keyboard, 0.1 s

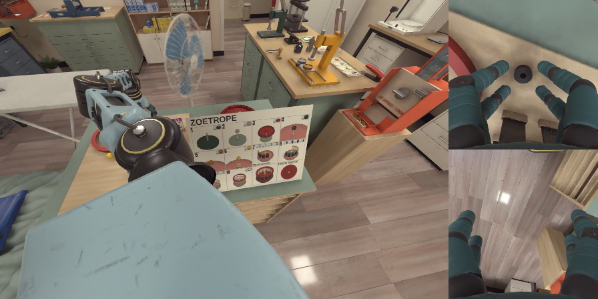R 426 269 -68, 0 100 0, -52 0 85, 112, tips 19 -66 131, 19 66 131, -19 66 131, -19 -66 131. L -404 546 595, 0 100 0, 87 0 49, 34, tips 18 25 131, 19 -25 131, -19 -25 131, -19 25 131. Base. Head 59 54. Camera 579, 0 81 59, 100 0 0

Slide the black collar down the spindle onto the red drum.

L> x1
